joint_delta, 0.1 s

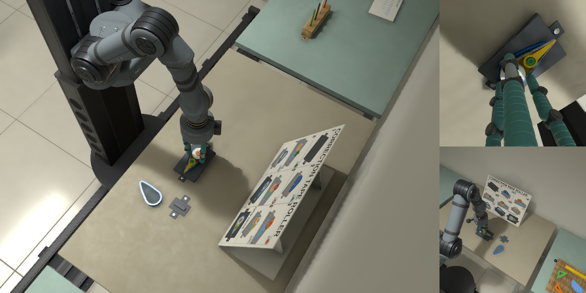R joints 64 -74 39 125 -5 19 5, 430 -90 38, 0 0 -100, 0 -100 0, 43. Torso joints 768. Camera 826 -633 1308, -24 41 -88, 84 54 3

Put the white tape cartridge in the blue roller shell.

R500500500501500499501510
